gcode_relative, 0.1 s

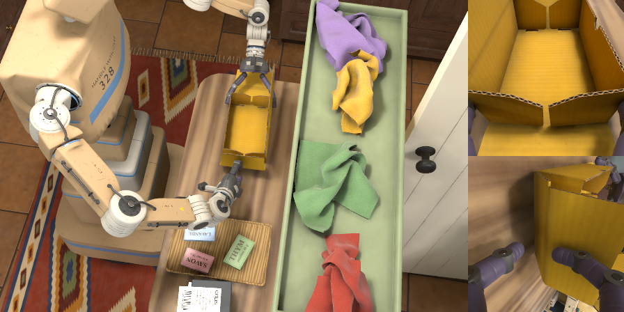R 497 -165 63, 19 84 -51, -2 53 85, 28, tips 0 -31 146, 0 13 139. L 496 103 38, 5 -88 -47, -100 -6 0, 126, tips 0 77 144, 0 -76 145. Base. Camera 581 -974 1646, -6 48 -88, 99 15 1

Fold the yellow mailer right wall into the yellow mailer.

T1 G91 G1 X-0.6 Y9.8 Z4.4 A-0.7 B0.2 C-0.1 S49.5
T1 M100 (index) 0.0 3.5 0.8
T2 G91 G1 X0.0 Y0.0 Z0.0 A0.0 B0.0 C0.0 S122.1
T2 M100 (thumb) 0.0 -1.9 0.5
T2 M100 (index) 0.0 1.0 0.0
